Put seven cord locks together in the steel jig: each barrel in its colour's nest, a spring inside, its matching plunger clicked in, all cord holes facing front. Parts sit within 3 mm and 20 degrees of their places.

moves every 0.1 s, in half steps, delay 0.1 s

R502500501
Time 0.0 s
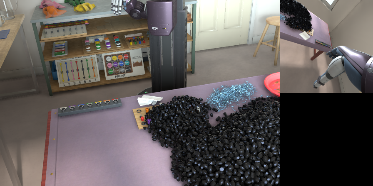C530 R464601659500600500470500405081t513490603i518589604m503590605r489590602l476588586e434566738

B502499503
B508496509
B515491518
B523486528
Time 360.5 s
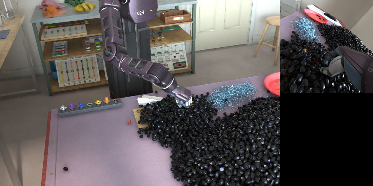C530 R531670518503598520599500484007t512526605i513554606m505537562r492534555l482533550e462623559

R506516507497472501500
R506516507497474501500
R504514506498482499500
R503510503
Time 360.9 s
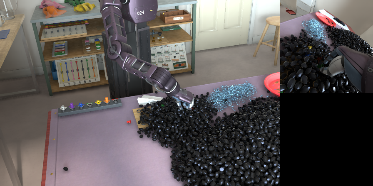C530 R532673518499598518600500502007t512526605i513553606m505537562r492534555l482533550e467621557

R501506503i500501499
R501506503
R498506504
R500506504
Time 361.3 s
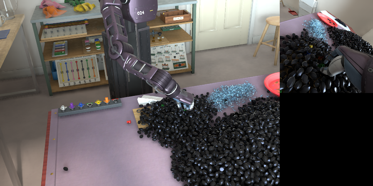C530 R532675519500598518600500502006t512526605i513553605m505537562r492534555l482533550e468621558

R498506504t501499499
R501506503
R501504503
R501502503t500499500
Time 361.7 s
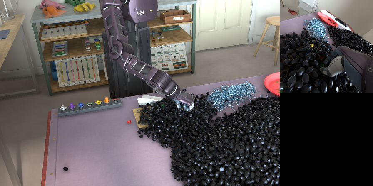C530 R532675519500598518600500502007t513526604i513552605m505537562r492534555l482533550e468621558

hold
Rt500499501i500501501
hold
hold
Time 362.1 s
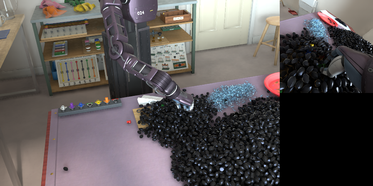C530 R532676519500598518600500502007t513525604i513553605m505537562r492534555l482533550e468621558

Ri499501501
hold
hold
Ri499502500
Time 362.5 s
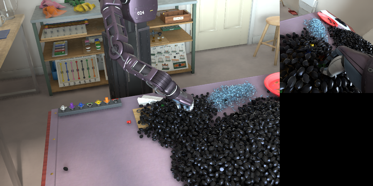C530 R532676519500598518600500502007t513525605i513553606m505537562r492534555l482533550e468621558

Rt499500500
Ri499503500
Ri499502500
hold
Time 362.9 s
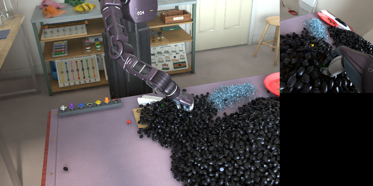C530 R532676519500598518600500502008t512525605i513553606m505537562r492534555l482533550e468621558

R501502503501494503500
R502504501502488501500
R502506501502484501500
R502506501500486500500i500501499
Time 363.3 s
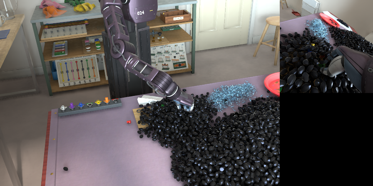C530 R532676519498598519600500509007t512525605i513553606m505537562r492534555l482533550e471619557

R501504503500490500500
R501502503t501500500l501499500
hold
Rt501503499
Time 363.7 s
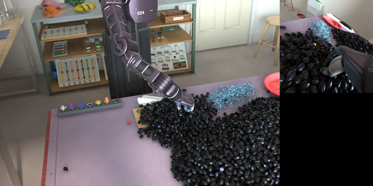C530 R532677519497598519599500513007t513526604i513552604m505537562r492534555l482532550e473617556

Ri500501501m500500499r500500499l500500499
Rt500502500r500499500l500501500
Rr500500499l500501499
Rm500500499
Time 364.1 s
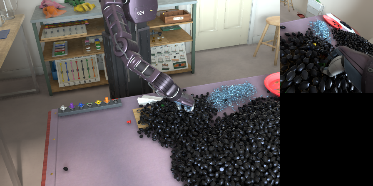C530 R532677519497598519599500513005t513527604i513553605m505537562r492533555l482533549e473617556

Rt500502500i500499500
Rm500500499r500500499
hold
hold
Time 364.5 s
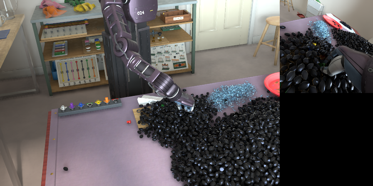C530 R532677519497598519599500513004t513528604i513552605m505537561r492534554l482533549e473617556

hold
hold
hold
Rr500500501
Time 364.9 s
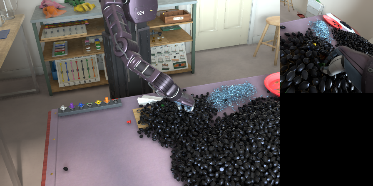C530 R532677519497598519599500513004t513528604i513552605m505537561r492534554l482533549e473617556

hold
hold
hold
hold
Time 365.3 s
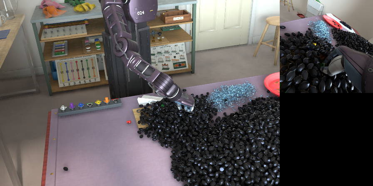C530 R532677519497598519599500513004t513528605i513552605m505537561r492534554l482533549e473617556

Rm500499501
hold
hold
hold
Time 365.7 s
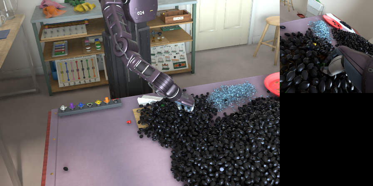C530 R532677519497598519599500513004t513528605i513552605m505536562r492534554l482533549e473617556

hold
hold
hold
hold
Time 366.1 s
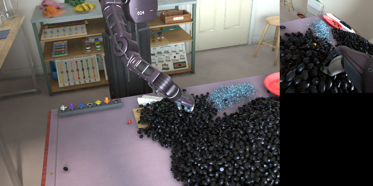C530 R532677519497598519599500513004t513528605i513552605m505536562r492534554l482533549e473617556

hold
hold
hold
hold
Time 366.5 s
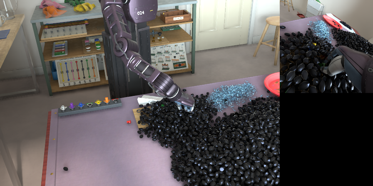C530 R532677519497598519599500513004t513528605i513552605m505536562r492534554l482533549e473617556

hold
hold
hold
R501502503
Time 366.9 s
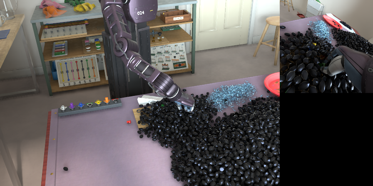C530 R532677519497598519599500513004t513528605i513552605m505536562r492534554l482533549e473617556

R501506503
hold
hold
R500502504
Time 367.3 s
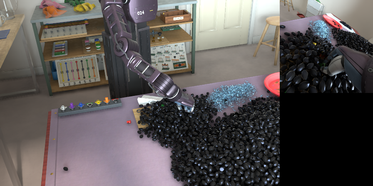C530 R532677519497598519599500513004t513528604i513552605m505536562r492534554l482533549e474617556

hold
hold
R501504503t500501500
R500506504i500499500m500500501r500500501l500499501
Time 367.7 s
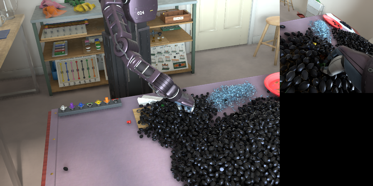C530 R532677519497598519599500513004t513528604i513552605m505536562r492534554l482533549e474617556

Rt500502499i500498499m500500499r500501500
R500504504t500503499r500500499l500500499
hold
Ri500498500m500500499r500500499
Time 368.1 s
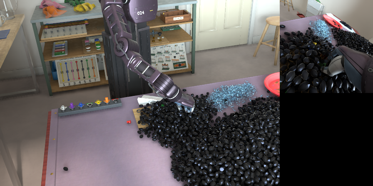C530 R533678519498598519599500513003t513528604i513552605m505536561r492534554l482533548e474617556

hold
Rm500500499
hold
hold
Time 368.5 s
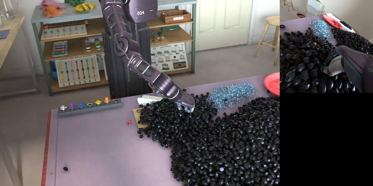C530 R533678519498598519599500513003t513528604i513552605m505536560r492534553l482533548e474617556

hold
hold
hold
hold
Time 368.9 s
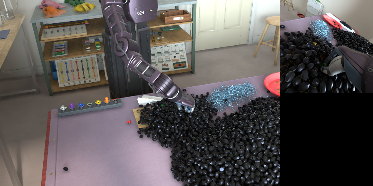C530 R533678519498598519599500513003t513528604i513552605m505536560r492534553l482533548e474617556

hold
hold
hold
hold
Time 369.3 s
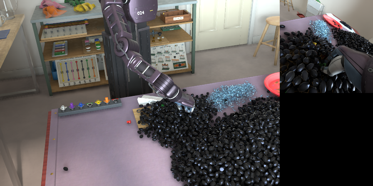C530 R533678519498598519599500513003t513528604i513552605m505536560r492534553l482533548e474617556

hold
hold
hold
hold
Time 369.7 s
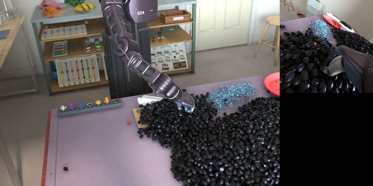C530 R533678519498598519599500513003t513528604i513552605m505536560r492534553l482533548e474617556

hold
hold
hold
hold
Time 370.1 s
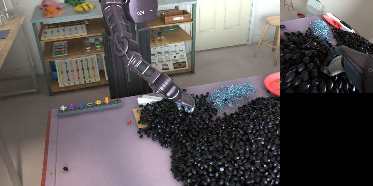C530 R533678519498598519599500513003t513528604i513552605m505536560r492534553l482533548e474617556

hold
hold
hold
hold
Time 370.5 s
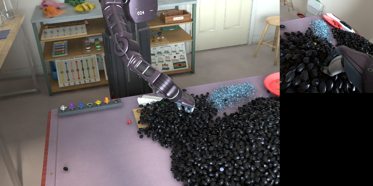C530 R533678519498598519599500513003t513528604i513552605m505536560r492534553l482533548e474617556

hold
R499500502
R500498500
R501494498
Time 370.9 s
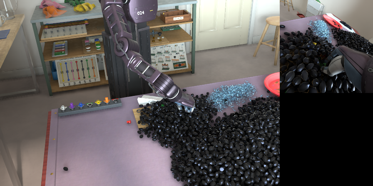C530 R533678519497598519599500513003t513528604i513552605m505536560r492534553l482533548e474617556

R500492496
R501488494
R501484494
R500480496
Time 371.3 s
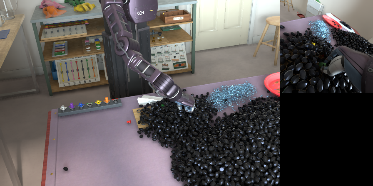C530 R533676517497598519599500513004t513528604i513552605m505536560r492534553l482533548e475616555

R498476495
R496474498
R494470499
R490472502e471498492
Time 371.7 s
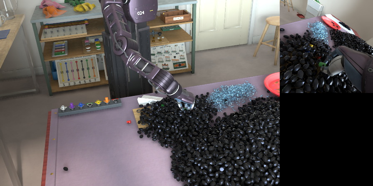C530 R532671516497598519599500513003t513528604i513552605m505536560r492534553l482533548e472616555

R490472504e469496491
R491482505
hold
hold
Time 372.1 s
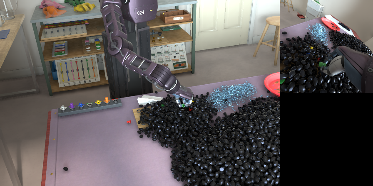C530 R530667517497598519599500513003t513528604i513552605m505536560r492534553l482533548e468615554

hold
hold
hold
hold
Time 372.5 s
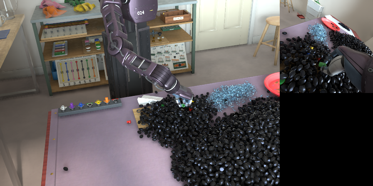C530 R530667517497598519599500513003t513528604i513552605m505536560r492534553l482533548e468615554

hold
hold
hold
hold
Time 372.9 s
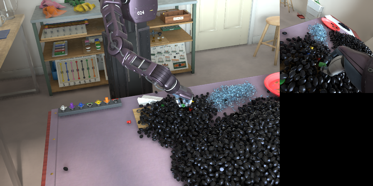C530 R530667517497598519599500513003t513528604i513552605m505536560r492534553l482533548e468615554

hold
hold
hold
hold
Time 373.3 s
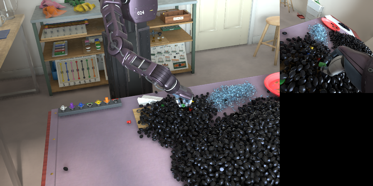C530 R530667517497598519599500513003t513528604i513552605m505536560r492534553l482533548e468615554

hold
hold
hold
hold
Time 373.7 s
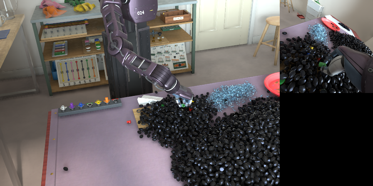C530 R530667517497598519599500513003t513528604i513552605m505536560r492534553l482533548e468615554

hold
hold
hold
hold
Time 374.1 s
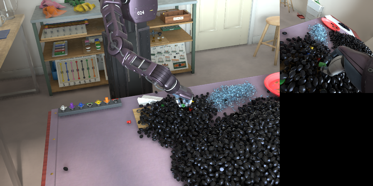C530 R530667517497598519599500513003t513528604i513552605m505536560r492534553l482533548e468615554

hold
hold
hold
hold
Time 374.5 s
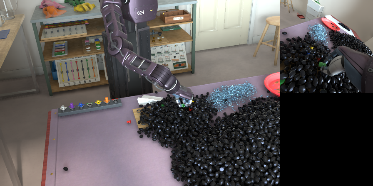C530 R530667517497598519599500513003t513528604i513552605m505536560r492534553l482533548e468615554

hold
hold
hold
hold
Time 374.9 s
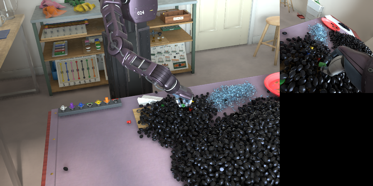C530 R530667517497598519599500513003t513528604i513552605m505536560r492534553l482533548e468615554

hold
hold
hold
hold
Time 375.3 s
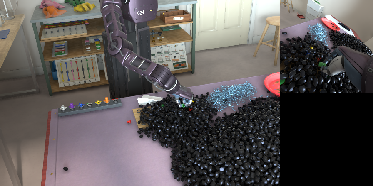C530 R530667517497598519599500513003t513528604i513552605m505536560r492534553l482533548e468615554

hold
hold
hold
hold
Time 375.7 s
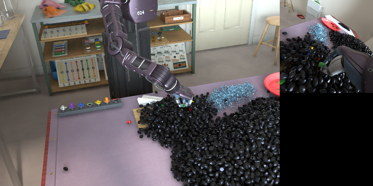C530 R530667517497598519599500513003t513528604i513552605m505536560r492534553l482533548e468615554

hold
hold
hold
hold
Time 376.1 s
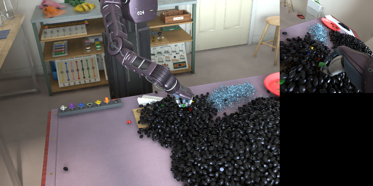C530 R530667517497598519599500513003t513528604i513552605m505536560r492534553l482533548e468615554

hold
hold
hold
hold
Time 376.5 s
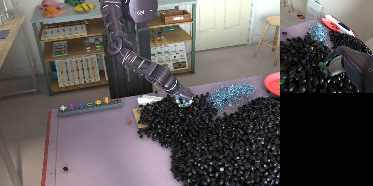C530 R530667517497598519599500513003t513528604i513552605m505536560r492534553l482533548e468615554

R497480503497502501500e479498493
R487462505493504501500e450496490
R460462513486506503500e408500491
R432474523480510502500e380504501
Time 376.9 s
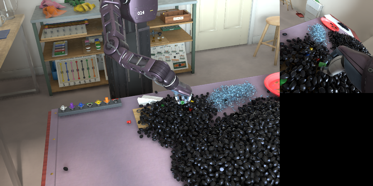C530 R527662517497599514599502510003t513528604i513552605m505536560r492534553l482533548e458615552

R409486531475512502500e360506517
R399494533473514502500
R394498535471514503500
R394498535471514503500
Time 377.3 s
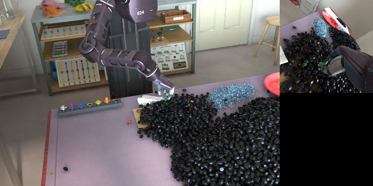C530 R507660523495600495600505500003t513528604i513552605m505536560r492534553l482533548e430615557

R391500536471514503500
R392500534471514503500
R392500534470514505500
R392500534470516505500
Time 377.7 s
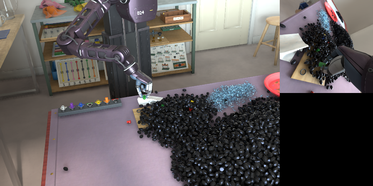C530 R484660529491596474599506488003t513528604i513552605m505536560r492534553l482533548e405606568

R395500533470516505500
R395502532472514505500
R405502529473512506500e460386507
R417504528476512505500
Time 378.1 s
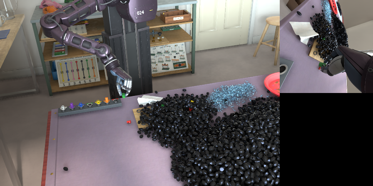C530 R463660535485589456597505477003t513528604i513552605m505536560r492534553l482533548e392586574

R419504526477512503500
R409502529475512502500
R402500532471512503500
R402502530469514502500
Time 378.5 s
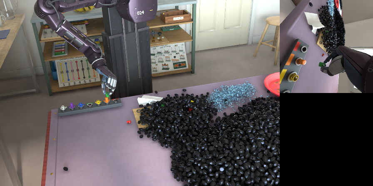C530 R444660540479579443595503469003t513528604i513552605m505536560r492534553l482533548e394568568

R410508527473514502500
R423518522477512503500
R445528516481510503500
R470534509488508503500
